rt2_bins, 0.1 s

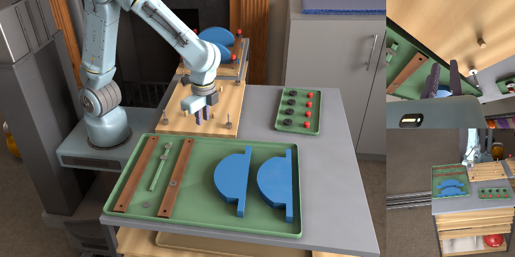R 446 -98 60, 0 0 -100, 50 87 0, 21. Base. Camera 638 -971 654, -21 79 -58, 98 21 -6

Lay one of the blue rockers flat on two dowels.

0 143 117 128 128 128 101 182 128 128 128
